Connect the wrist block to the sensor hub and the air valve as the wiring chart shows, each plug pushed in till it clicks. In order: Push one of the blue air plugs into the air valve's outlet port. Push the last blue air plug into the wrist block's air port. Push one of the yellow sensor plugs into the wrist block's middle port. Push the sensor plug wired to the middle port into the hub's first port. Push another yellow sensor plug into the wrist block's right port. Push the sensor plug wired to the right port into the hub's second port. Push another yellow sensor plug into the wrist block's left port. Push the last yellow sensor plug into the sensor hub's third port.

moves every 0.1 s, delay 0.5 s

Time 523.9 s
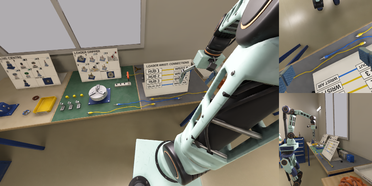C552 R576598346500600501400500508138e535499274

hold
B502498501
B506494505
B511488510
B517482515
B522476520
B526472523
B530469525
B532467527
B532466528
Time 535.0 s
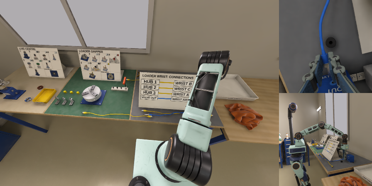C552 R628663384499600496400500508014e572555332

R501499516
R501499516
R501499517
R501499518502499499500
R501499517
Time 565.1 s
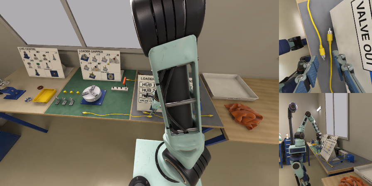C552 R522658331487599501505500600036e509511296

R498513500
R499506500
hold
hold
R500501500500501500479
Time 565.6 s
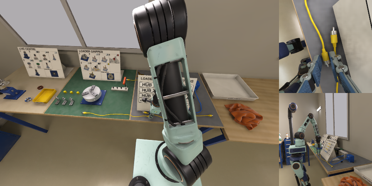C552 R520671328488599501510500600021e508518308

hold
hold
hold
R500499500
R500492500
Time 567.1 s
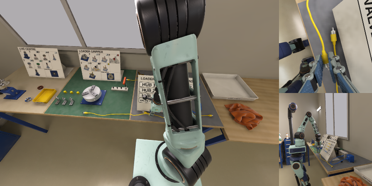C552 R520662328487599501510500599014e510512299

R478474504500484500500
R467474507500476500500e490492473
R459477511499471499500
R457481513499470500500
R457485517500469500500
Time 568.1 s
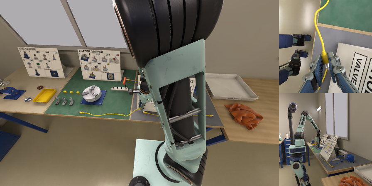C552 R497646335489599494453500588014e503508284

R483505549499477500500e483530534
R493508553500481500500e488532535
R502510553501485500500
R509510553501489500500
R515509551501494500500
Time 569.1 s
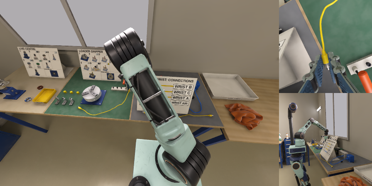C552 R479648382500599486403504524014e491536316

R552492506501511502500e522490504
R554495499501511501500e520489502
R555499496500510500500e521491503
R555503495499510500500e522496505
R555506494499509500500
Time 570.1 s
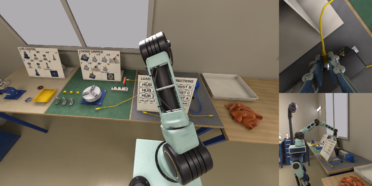C552 R530648398493599488413500550014e515540330

R541514496500489500500
R538515497501484499500e517511506
R531515499501480499500e513510505
R523514500501477500500e512507503
R515510499501480500500e508503501
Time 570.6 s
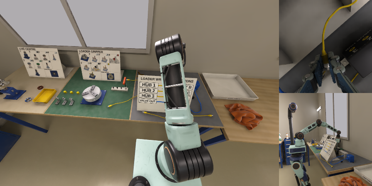C552 R558655395493599486413501550014e529544335

R508506500502487500500e503500500
R503502500501493500500
hold
hold
hold
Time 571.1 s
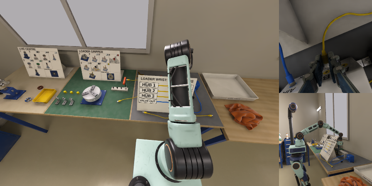C552 R573662394498599486401500515014e537549337

hold
hold
hold
R499500498
R500501497500499500500
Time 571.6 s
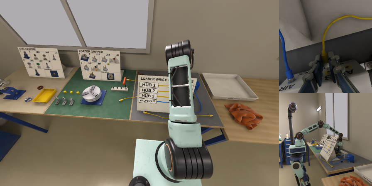C552 R574663395499599487400500509014e538549338

R502502500
R503503505
R503502507
R502501507
R501500508501500500500
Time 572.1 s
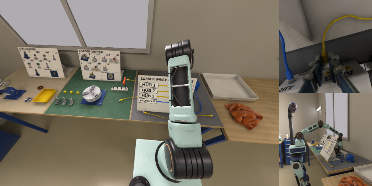C552 R574663394499599487400500509014e537548337

R501500510
R502500512
R502500514502500499500
hold
hold
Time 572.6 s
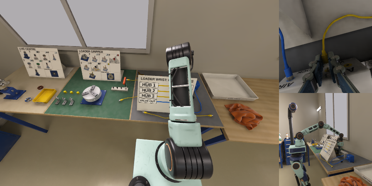C552 R575664397499599487400500508014e539551339

R501500504
R500500499501500500500
R500500498
hold
hold
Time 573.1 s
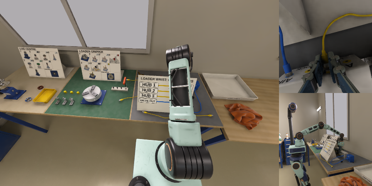C552 R575664399499599487400500508014e540554340

hold
hold
hold
hold
hold
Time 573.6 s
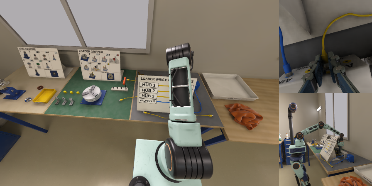C552 R575664398499599488400500508014e539552339

hold
hold
hold
hold
hold
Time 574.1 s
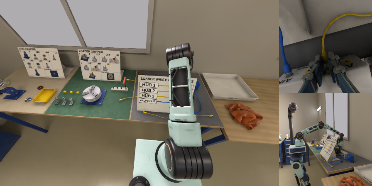C552 R575664398499599488400500508014e539552339

R500499499
R501500500499501500522
hold
R500500500500500500500
R499500501
R499498501
R498490501
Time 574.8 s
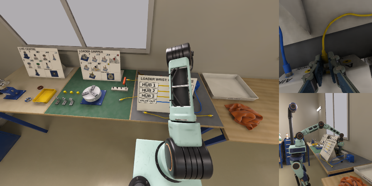C552 R575664398499599487400500508014e539552339

R494480500
R488474499
R482472498499500500500
R472471498499497500500
R463471498499494500500
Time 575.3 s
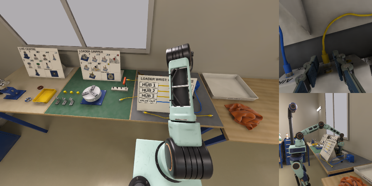C552 R575663399499599487400500509036e539552339

R455474499499490500500
R451479499499485500500
R449485500499480500500e473490490
R447490502499476500500e473494491
R448494503500474500500e477496492
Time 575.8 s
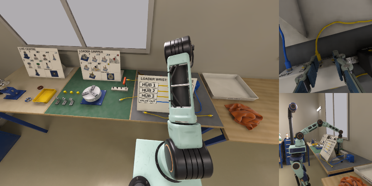C552 R564648398499599487400500506036e531541333

R446496503500472501500e478497492
R447499501500472501500
R445500500500471501500
R447499496500472500500
R447499493500472500500
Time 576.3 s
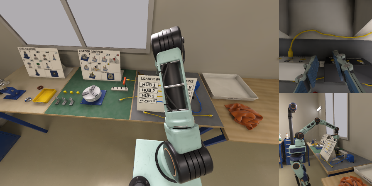C552 R536639398505599487405501470036e517535327

R449502487500473501500
R451505480500474501500
R457510473500474500500
R461514468500474500500
R465519466499474500500
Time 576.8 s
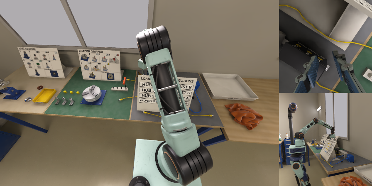C552 R507638397510599491434500425036e506533323

R465521467499474500500e484495484
R462524471500473500500
R459523477500473501500
R458521483499474501500
R460517490500478500500
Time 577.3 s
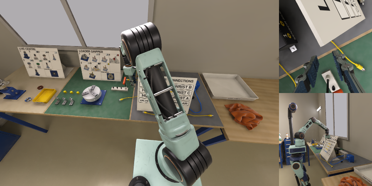C552 R482643384513599498480500402036e498528314

R467513495500483500500
R478508498500489500500
R490504500500495501500
hold
hold
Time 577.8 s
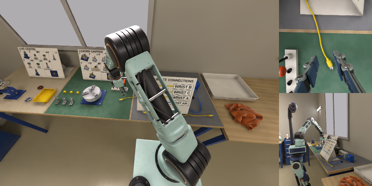C552 R460655370512599504530500405036e488532310

R500499500500500500500
hold
R501502500
R505510499500502500500
R508520499500504500500
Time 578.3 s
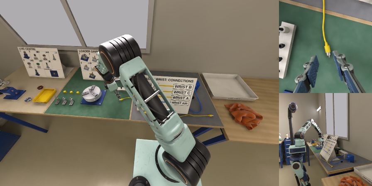C552 R452659369512599506543500410036e486534311

R507526499500504500500
R505528500
R503521501
R502513501
R501506500
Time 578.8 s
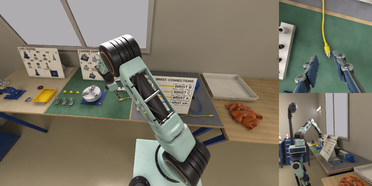C552 R453661369512599505542500409036e485536312

hold
hold
R500499500500500500464
hold
hold
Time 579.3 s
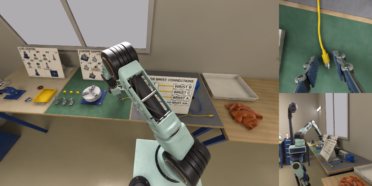C552 R455673369512599505539500408036e484541315

hold
hold
hold
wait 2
R500499500
R499492500
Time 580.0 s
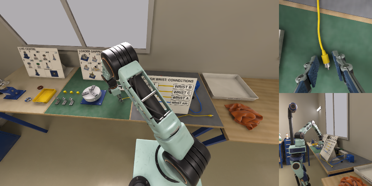C552 R455672369512599505539500408025e484541315

R499484500
R499477499
R499475499e503486490
R499484499
hold
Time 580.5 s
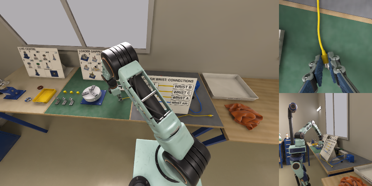C552 R455671369512599505539500408014e484540314

hold
hold
hold
R507495502500503500500
R515490504500506500500
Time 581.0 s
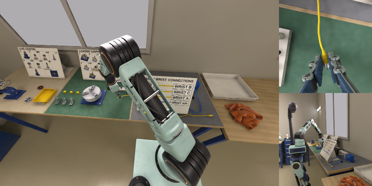C552 R455662369512599505539500408014e485535311

R525485507500509501500
R533481510500513501500
R540479512500518500500
R542478514500521499500
R538480514500523499500
R529484514500524499500
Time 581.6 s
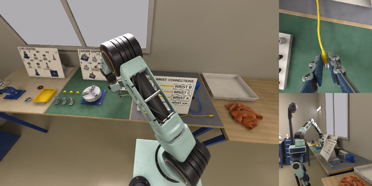C552 R459659370512599504533500406014e489532311

R517490513500526499500
R507495512500528498500
R500498513500529499500
R496499514500529500500
R500498517501529500500e494515510
